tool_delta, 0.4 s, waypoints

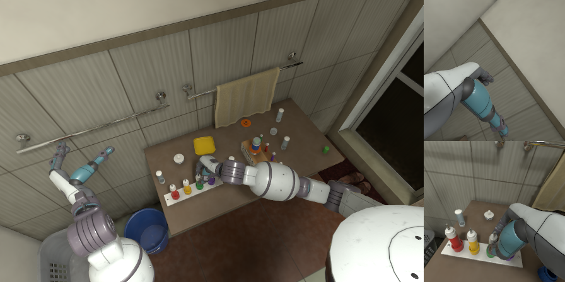R -75 996 500, -40 91 -12, -26 1 97, 13, tips 21 34 153, 23 78 155, 9 55 79. L -378 581 381, 11 10 99, 99 -3 -11, 119, tips 21 13 152, 30 -130 154, 6 -130 154. Base. Camera 1106, -2 82 57, 100 2 0

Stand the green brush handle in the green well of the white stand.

R497501461499500501514t501490500i499512499m500500506 L500500500
